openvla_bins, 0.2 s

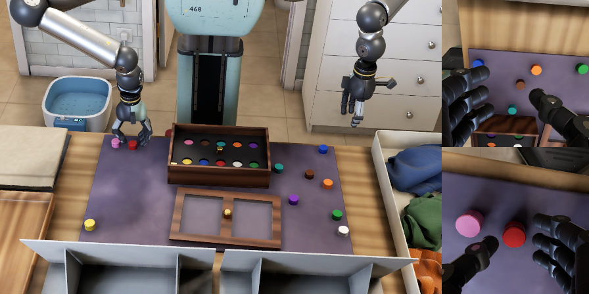R -273 -27 1958, -5 76 65, 98 -11 19, 36, tips 0 -27 145, 23 26 147, 0 26 146, -23 26 147. L 378 -87 1797, -5 75 66, -2 66 -76, 43, tips 0 24 145, 23 -35 147, 0 -36 146, -23 -30 146. Base. Camera 1314, 6 -76 -65

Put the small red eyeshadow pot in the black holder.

127 134 132 128 128 128 73 128 128 128 128 128 128 128 128 128 128 128 128 128 128 128 128 128 128 86 128 128 128 128 128 128 128 128 128 128 128 128 128 128 128
